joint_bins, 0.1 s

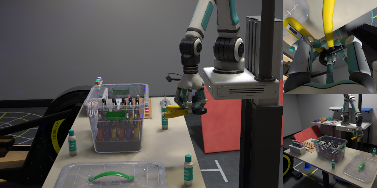R joints -56 7 132 1 41 -131, 268 313 219, -1 0 -100, -99 -11 1, 36, tips 0 -26 144, 29 -8 144, 18 22 144, -14 19 143, -34 -11 146. Torso joints 691. Base. Camera 449 1919 718, 1 -97 -26, -100 0 -3

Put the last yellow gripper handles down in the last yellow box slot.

127 138 129 128 118 127 34 128 128 128 128 128 128 128 128 128 128 128 128 128 128 128 128 128 128 128
